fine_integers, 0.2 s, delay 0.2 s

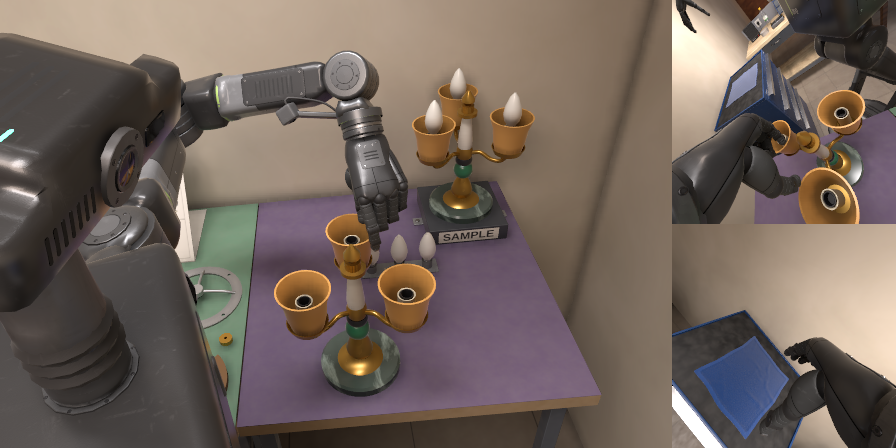R 339 -518 510, 0 0 -100, 100 0 0, 96, tips 15 -12 123, 21 106 124, 4 106 125, -13 107 122, -28 104 102. L 335 290 281, 1 -1 -100, 14 99 -1, 34, tips 15 -13 125, 15 -80 126, 6 -44 75, -10 -41 66, -21 -39 59. Base. Camera 91 -308 811, 24 74 -62, 93 -37 -8
33889,-51821,51010,22196,22205,59,9600,1493,-1203,12306,2112,10565,12424,394,10633,12532,-1255,10668,12163,-2816,10435,10223,33475,28996,28120,2229,31269,-141,3353,1492,-1328,12452,1501,-8001,12559,591,-4359,7479,-990,-4054,6602,-2113,-3904,5929,0,0,0

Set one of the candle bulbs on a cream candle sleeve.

33889,-51804,51007,22191,22201,54,9600,1492,-1200,12307,2112,10562,12425,393,10631,12533,-1256,10666,12164,-2816,10434,10224,41042,33536,24896,-2529,31254,-60,2571,1537,-1736,12394,1549,-7467,12517,591,-4359,7328,-997,-4039,6525,-2086,-3916,5931,7,-1,0
